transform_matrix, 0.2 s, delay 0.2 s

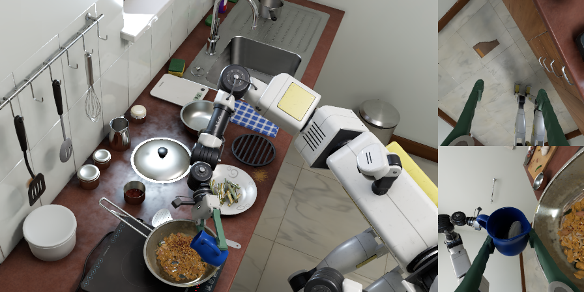R 632 -71 1037, 20 96 -18, 36 -24 -90, 71. L 578 291 1032, -5 0 -100, 0 -100 0, 124. Camera 1079 616 2298, -36 -61 -71, -91 40 12
right matrix: 0.910 0.365 0.199 0.632 -0.115 -0.240 0.964 -0.071 0.399 -0.900 -0.177 1.037; gripper: 0.071
left matrix: 0.999 0.001 -0.052 0.578 0.001 -1.000 0.000 0.291 -0.052 0.000 -0.999 1.032; gripper: 0.124

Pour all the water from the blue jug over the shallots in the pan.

right matrix: 0.945 0.263 0.193 0.634 -0.160 -0.139 0.977 -0.073 0.284 -0.955 -0.090 1.044; gripper: 0.062
